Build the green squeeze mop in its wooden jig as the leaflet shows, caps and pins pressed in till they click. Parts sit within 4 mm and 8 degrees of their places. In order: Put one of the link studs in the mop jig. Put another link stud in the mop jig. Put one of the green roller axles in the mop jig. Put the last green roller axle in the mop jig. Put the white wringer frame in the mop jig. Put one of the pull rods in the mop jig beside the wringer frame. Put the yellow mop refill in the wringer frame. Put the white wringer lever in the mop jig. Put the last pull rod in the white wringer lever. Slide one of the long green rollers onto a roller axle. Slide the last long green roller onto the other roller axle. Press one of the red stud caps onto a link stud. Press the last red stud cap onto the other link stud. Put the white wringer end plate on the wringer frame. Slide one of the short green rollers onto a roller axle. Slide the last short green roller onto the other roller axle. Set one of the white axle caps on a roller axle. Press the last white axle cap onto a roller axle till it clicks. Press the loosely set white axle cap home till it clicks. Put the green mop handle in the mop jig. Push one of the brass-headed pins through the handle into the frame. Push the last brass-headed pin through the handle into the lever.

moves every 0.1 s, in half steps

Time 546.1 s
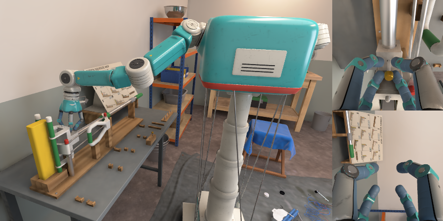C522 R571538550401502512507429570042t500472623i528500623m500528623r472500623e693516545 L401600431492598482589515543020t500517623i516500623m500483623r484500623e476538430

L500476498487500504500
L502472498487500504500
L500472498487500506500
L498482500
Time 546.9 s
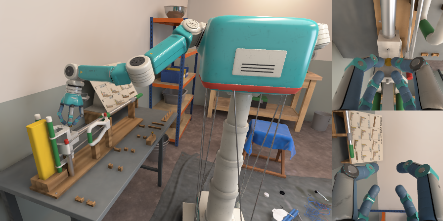C522 R571538550401502512507429570042t500472623i528500623m500528623r472500623e693516545 L402594431488595470588524540020t500517623i517500623m500483623r483500623e477536427

Lt500496500i495500500m500504500r505500500
L498500500t500495500m500504500r505500500
Lt500495500i495500500m500505500r506500500
Lt500496500i495500500m500505500r506500500
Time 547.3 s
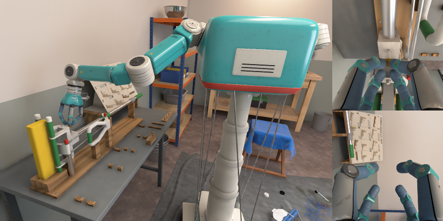C522 R571538550401502512507429570042t500472623i528500623m500528623r472500623e693516545 L401594431488595470588524540011t500512623i512500623m500487623r488500624e477536428

Lt500496500i495500500m500505500r506500500
Lt500495500i495500500m500505500r506500499
Li495500500m500505500r506500499
Lt500495500i494500500m500506500r505500499
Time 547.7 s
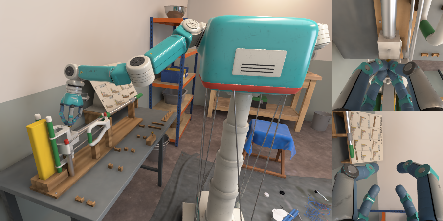C522 R571538550401502512507429570042t500472623i528500623m500528623r472500623e693516545 L402594431488595470588524540003t500508624i508500624m500491624r492500624e477536428

Lt500498499i496500498m500503498r504500498
Lt500494497i492500496m500508496r509500496
Li491500495m500508495r510500495
Lt500493497m500508496
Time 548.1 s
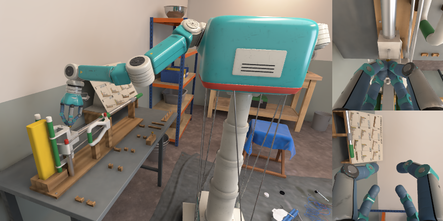C522 R571538550401502512507429570042t500472623i528500623m500528623r472500623e693516545 L401594431488595470588524540002t500507624i507500624m500492624r493500624e477536428

hold
Lt500494497
L498506498
L498514498i492500496r508500496
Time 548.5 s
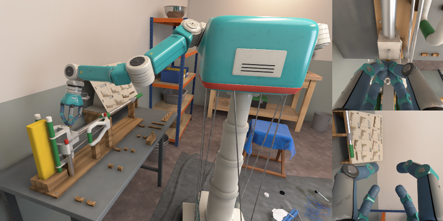C522 R571538550401502512507429570042t500472623i528500623m500528623r472500623e693516545 L401594431488595470588524540001t500507624i507500624m500492624r494500624e477536428

L499520496
L501522496t500492496i489500494m500511494r512500493
L501522496i488500494m500512494r513500493
L499526496m500511494
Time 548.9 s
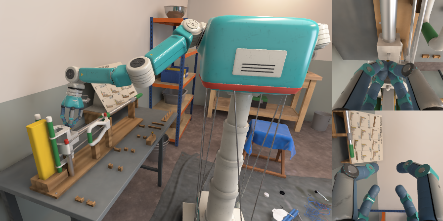C522 R572538550401502512507429570042t500472623i528500623m500528623r472500623e693516545 L402597432487595470588525540000t500506624i507500624m500493624r493500624e477537429

L499530496t500491496i487500493m500512494r514500493
L499532494t500491495i486500492m500513493r515500491
L499532494t500490494i484500491m500515492r517500490
L499532494t500489494i483500490m500516491r518500489
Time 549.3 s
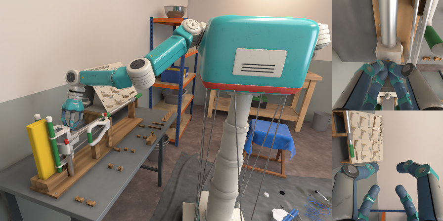C522 R572538550401502512507429570042t500472623i528500623m500528623r472500623e693516545 L402601432487595470588525540000t500506624i507500624m500493624r493500625e477539430

L499532494t500488493i482500489m500517490r519500488
L499532494t500487493i480500488m500518489r521500487
L499532494t500486492i479500487m500519488r522500486
L499532492t500486491i478500485m500520486r523500484
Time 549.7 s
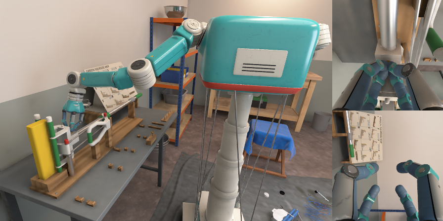C522 R572538550401502512507429570042t500472623i528500623m500528623r472500623e693516545 L402602432486594470588525540000t500506623i507500624m500494624r493500625e477539431

Lt500485490i477500484m500521485r524500483
Lt500484490i476500483m500522484r525500482
L499528492t500484490i475500483m500522484r526500482
L501510494t500490493i482500488m500515489r519500487
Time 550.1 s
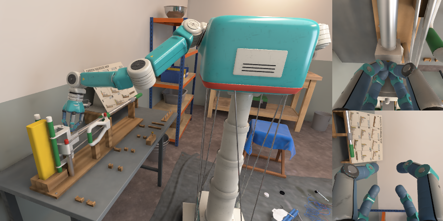C522 R572538550401502512507429570042t500472623i528500623m500528623r472500623e693516545 L402602432486594470588525540000t500506623i507500624m500495623r493500625e477539431

L502484498t500502498i498500495m500500496r502500495
L510450512503500496500t500513500i511500499m500488500r489500499
L523422531502504498500t500513501i513500500m500487501r487500500
L546442559503510496500t500511501
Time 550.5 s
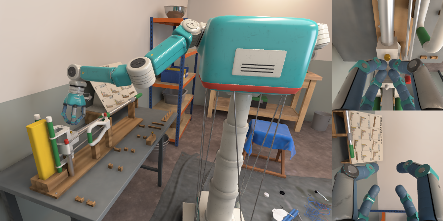C522 R571538550401502512507429570042t500472623i528500623m500528623r472500623e693516545 L404593435488595471589523539015t500515623i513500622m500487622r487500623e478536427

L566478581503516492500t500505500m500493501
L581502590504520489500r497500500
L589510590506522489500
L592512584506524489500
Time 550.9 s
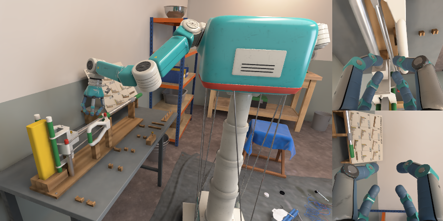C522 R571538550401502512507429570042t500472623i528500623m500528623r472500623e693516545 L421591455490596476595517527026t500520623i519500623m500480623r481500623e484540424

L593516578506524491500
L596524575508524491500
L599530571508524489500
L602534564508526489500
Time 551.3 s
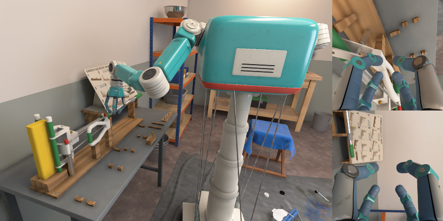C522 R571538550401502512507429570042t500472623i528500623m500528623r472500623e693516545 L442596472493598482599509510026t500520623i519500623m500480623r481500623e491546424

L603540558508526489500
L600546551508526491500e529526507
L600552545510528492500
L593554533510528492500
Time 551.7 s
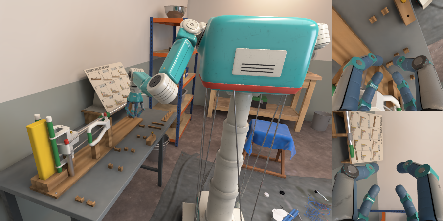C522 R571538550401502512507429570042t500472623i528500623m500528623r472500623e693516545 L465607484496599489599502489026t500520623i519500623m500480623r481500623e499551425

L585554526509524494500
L572548519507520495500
L559542513507518495500
L543534508505514497500
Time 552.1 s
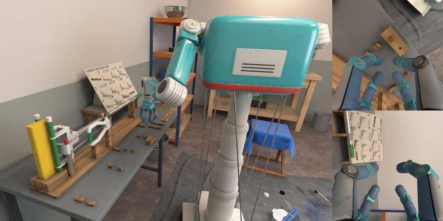C522 R571538550401502512507429570042t500472623i528500623m500528623r472500623e693516545 L481618490499600495596499473026t500520623i519500623m500480623r481500623e508554424

L534526504503510496500
L518514501502506498500
L506504499
hold
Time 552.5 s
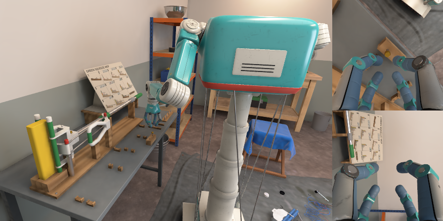C522 R571538550401502512507429570042t500472623i528500623m500528623r472500623e693516545 L486622491500600497595499468026t500520623i519500623m500480623r481500623e510555424

L498498498
hold
hold
L499522496
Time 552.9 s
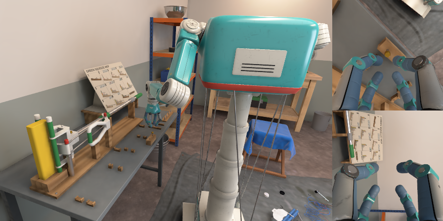C522 R571538550401502512507429570042t500472623i528500623m500528623r472500623e693516545 L486622491500600497595499468026t500520623i519500623m500480623r481500623e510555424

L497546495
L498556498
L498554498502498500500
L498546498
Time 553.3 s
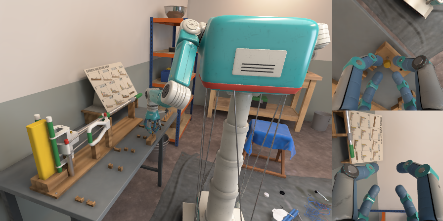C522 R571538550401502512507429570042t500472623i528500623m500528623r472500623e693516545 L486633490500600497595499469026t500520623i519500623m500480623r481500623e511558427

L500534498500500500500
L500516498
hold
Li501500500
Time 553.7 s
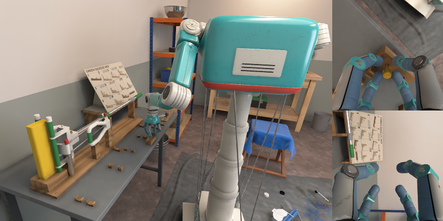C522 R571538550401502512507429570042t500472623i528500623m500528623r472500623e693516545 L486638490500600497595499468026t500520623i519500623m500480623r481500623e512559428

hold
Lt500496500i496500500m500505500r504500500
Lr505500500
Lt500495500i495500500m500506500r505500500
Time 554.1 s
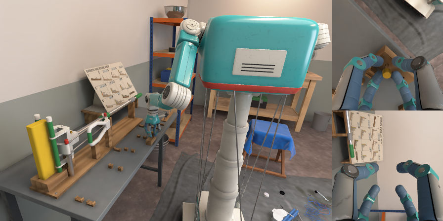C522 R571538550401502512507429570042t500472623i528500623m500528623r472500623e693516545 L486638490500600497595499468021t500517623i517500623m500483624r483500623e512559428

L498500498t500495500i495500500m500506500r499500500
Lt500496500i495500500m500506500
Lt500495500i495500500m500501499
Lt500495500i495500500
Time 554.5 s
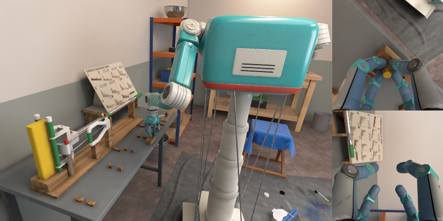C522 R571538550401502512507429570042t500472623i528500623m500528623r472500623e693516545 L486638490500600497595499468013t500512623i512500623m500486624r482500623e512559428

Lt500495500i495500500
Lt500495500i495500500
Lt500498500
Lt500495496i492500495m500509496r509500496
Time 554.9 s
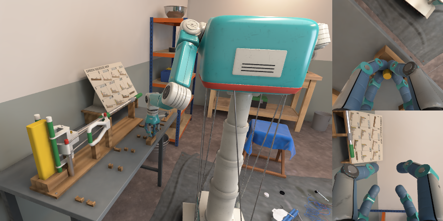C522 R571538550401502512507429570042t500472623i528500623m500528623r472500623e693516545 L486637490500600497595499468009t500508624i509500624m500486623r482500623e512559428

Lt500489492i484500489m500517491r517500491
Lt500485490i478500484m500522487r522500487
Lt500487492i480500486m500516490r516500491
Lr511500494
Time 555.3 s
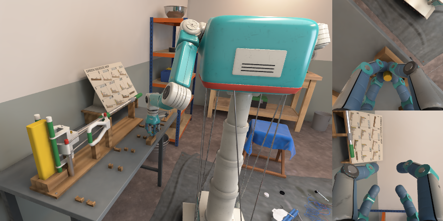C522 R571538550401502512507429570042t500472623i528500623m500528623r472500623e693516545 L487638490501600497595499468000t500506621i506500622m500493620r493500618e512559428

Li482500487
hold
L495494495r511500493
L497474495
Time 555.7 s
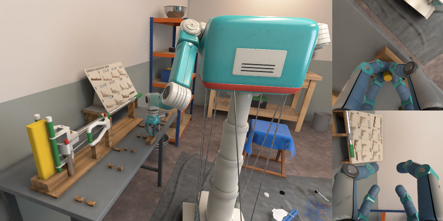C522 R571538550401502512507429570042t500472623i528500623m500528623r472500623e693516545 L487638490501600497595499468000t500506622i506500621m500493620r492500619e512559428

L497450493
L495428493
L489414494
L458420494i483501488
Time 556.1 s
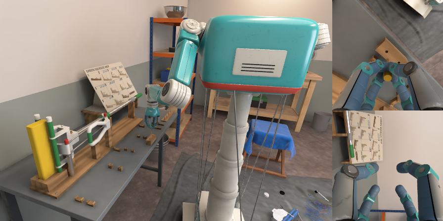C522 R571538550401502512507429570042t500472623i528500623m500528623r472500623e693516545 L485623490500600497595499469000t500505621i505500621m500493620r492500619e510555424

L422430494
L399442494
L390450492
L387454494i484501489m501515490r512501492
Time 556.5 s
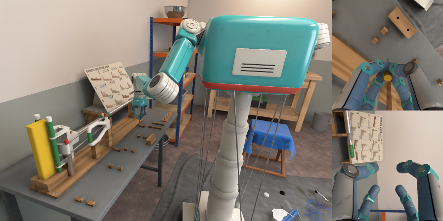C522 R571538550401502512507429570042t500472623i528500623m500528623r472500623e693516545 L465610488500600497595499469000t500505621i505500621m500493620r492500619e497550424

L389454494
L389454494500502500500
L394456493
L401460494
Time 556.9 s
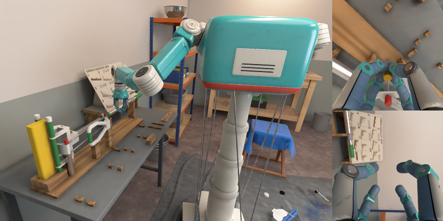C522 R571538550401502512507429570042t500472623i528500623m500528623r472500623e693516545 L441601487501600497595498468000t500505621i505500621m500493620r493500618e482544429

L412464494
L426468494
L438474495
L452480495
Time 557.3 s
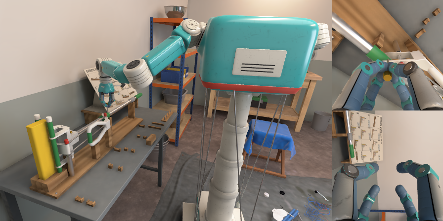C522 R571538550401502512507429570042t500472623i528500623m500528623r472500623e693516545 L424594486501600497595498468000t500505621i505500621m500493620r493500618e473539434

L464484495t500489493i484501490m501516490r512501493
L480490496i484501490m501516489r512501492
hold
Li484501490m501516490r512501492
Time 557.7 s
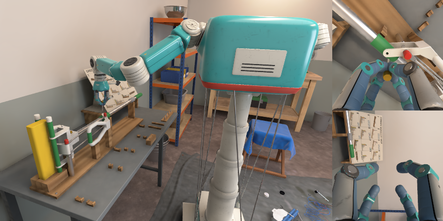C522 R571538550401502512507429570042t500472623i528500623m500528623r472500623e693516545 L420592486501600497595498468000t500505622i505500622m500493620r493500618e470537436

Li484501489m501516489r512501492
Li484501489m501516489r512501492
Li484501489m501516489r512501492
L498502498502500498500t500485489i478501484m501521484r518501487
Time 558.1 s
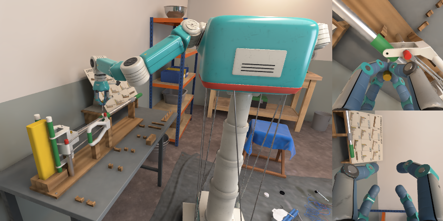C522 R571538550401502512507429570042t500472623i528500623m500528623r472500623e693516545 L420592486501600497595498468000t500505622i505500622m500493620r493500618e470537436

L498506498505500497500t501483488i477501482m501523482r519501485
L498508498507500497500i477501482m501523482r519501485
L498510498507500497500i477501482m501523482r519501485
L500510498507500497500i477501482m501523481r519501485
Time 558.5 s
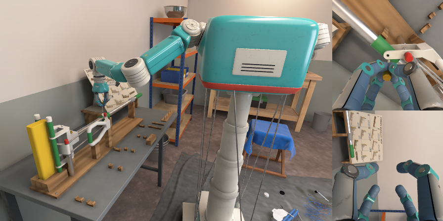C522 R571538550401502512507429570042t500472623i528500623m500528623r472500623e693516545 L420594486503600501595497468000t500505621i505500621m500493620r493500618e471539436

L500510498507500497500i477501482m501523481r519501485
L500510498507500497500i477501482m502523482r519501485
L498510498505500497500t501484488i477501482m502523482r519501485
L498510498t501484488i477502482m502523482r519501485
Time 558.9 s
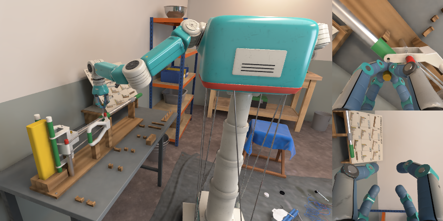C522 R571538550401502512507429570042t500472623i528500623m500528623r472500623e693516545 L420597486505600505595497468000t500505621i505500621m500493620r493500618e472540436

L500510500i477502482m502523482r519501485
L500510498t501484489i477502483m502523482r520501486
L499508496t501484489i477502483m502523482r520501486
L498508498t501484489i477502483m502523482r520501486
